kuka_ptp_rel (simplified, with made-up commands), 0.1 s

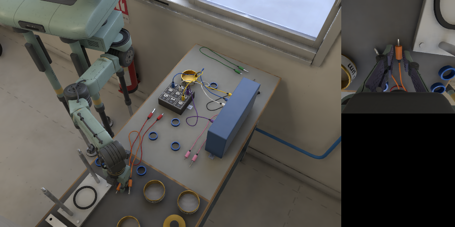R joints 98 102 -82 63 92 -104 62, 473 -587 920, -6 -5 -100, -99 11 6, 21. Torso joints 590. Base. Camera 808 -895 1963, -20 54 -82, 95 31 -3

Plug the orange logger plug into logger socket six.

; hold
